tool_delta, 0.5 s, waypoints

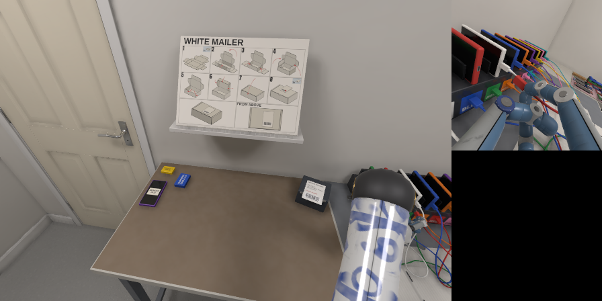R 644 593 410, 94 0 34, 34 13 -93, 12, tips 0 27 100, 5 2 144, -8 3 144. Base. Camera 718, 0 60 80, 100 0 0

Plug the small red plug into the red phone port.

R486458501511499487488t500500499i493499496m505500498 B500500500
